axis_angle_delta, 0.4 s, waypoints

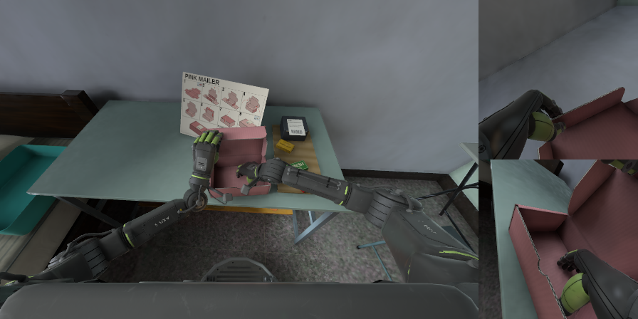R 457 -30 797, 0 0 -100, 78 63 0, 77, tips 14 2 125, 21 95 126, 4 93 124, -13 97 122, -27 97 106. L 515 71 1010, 96 -28 -10, -10 1 -100, 1, tips 16 -40 124, 22 -56 126, 6 -56 126, -12 -56 121, -28 -51 109. Base. Head 0 53. Camera 94 2 1434, 61 0 -79, 0 -100 0

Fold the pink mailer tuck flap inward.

right position: -0.3 -0.4 -1.4; rotation: -0.49 0.84 0.23 0.6; gripper: 8.3; thumb: 0.1 -0.3 0.0; index: 0.0 0.0 0.0; middle: 0.0 0.4 0.1; ring: 0.0 0.0 0.0; little: 0.0 0.1 0.0
left position: 0.2 0.0 -0.2; rotation: -0.47 0.85 0.25 1.1; gripper: 2.8; thumb: 0.0 1.2 0.0; index: -0.1 -1.5 -0.1; middle: -0.2 -1.5 -0.1; ring: 0.0 -1.5 -0.1; little: 0.1 -2.0 0.0
base: 0.0 -0.1 0.0
